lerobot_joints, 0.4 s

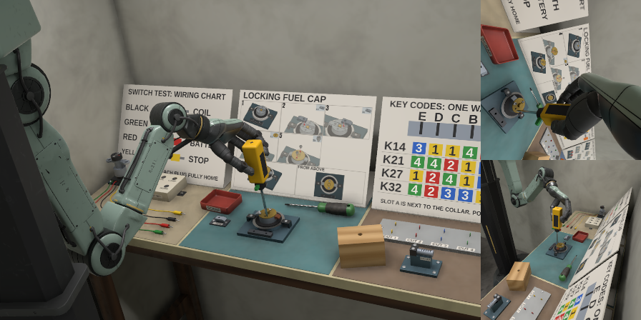R joints 30 5 126 -19 -81 -37, 475 -335 201, -15 -64 -76, 98 -22 0, 36, tips 18 29 148, 27 83 150, 5 84 149, -16 84 145. Torso joints 705. Camera -899 -640 949, 86 21 -46, 15 -98 -16
{"j1.pos": 30.0, "j2.pos": 4.5, "j3.pos": 126.1, "j4.pos": -19.0, "j5.pos": -81.1, "j6.pos": -37.2, "grip.pos": 31, "thumb_x.pos": 18.4, "thumb_y.pos": 28.8, "thumb_z.pos": 148.2, "index_x.pos": 26.5, "index_y.pos": 83.4, "index_z.pos": 149.7, "middle_x.pos": 4.9, "middle_y.pos": 83.8, "middle_z.pos": 149.4, "ring_x.pos": -15.8, "ring_y.pos": 83.9, "ring_z.pos": 145.4, "t1.pos": 704.9}

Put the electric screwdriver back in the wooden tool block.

{"j1.pos": 30.3, "j2.pos": 5.2, "j3.pos": 126.8, "j4.pos": -18.6, "j5.pos": -82.8, "j6.pos": -38.0, "grip.pos": 18, "thumb_x.pos": 21.6, "thumb_y.pos": 62.8, "thumb_z.pos": 137.2, "index_x.pos": 26.6, "index_y.pos": 64.2, "index_z.pos": 144.5, "middle_x.pos": 5.1, "middle_y.pos": 73.7, "middle_z.pos": 146.4, "ring_x.pos": -15.5, "ring_y.pos": 79.4, "ring_z.pos": 144.5, "t1.pos": 704.7}
